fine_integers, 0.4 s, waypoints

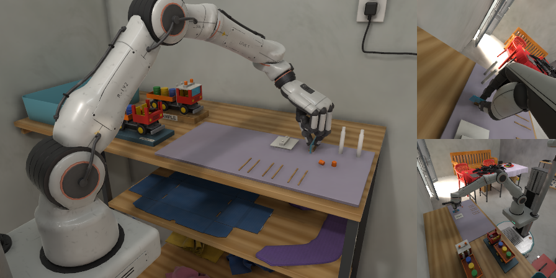R 696 -291 40, 0 -8 -100, -6 -100 8, 0, tips 23 56 176, 28 75 178, 9 61 101, -14 57 90, -30 56 82. Base. Camera -258 -545 465, 76 51 -40, 55 -84 -3
69572,-29130,4003,30647,-995,11,0,2286,5610,17583,2772,7495,17838,905,6150,10106,-1419,5675,9019,-3039,5581,8152,0,0,0

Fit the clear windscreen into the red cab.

69528,-29193,5183,30651,-991,19,0,2502,7896,16646,2770,5014,16687,906,6188,9418,-1409,5776,8383,-2903,5764,7623,-1,-15,0
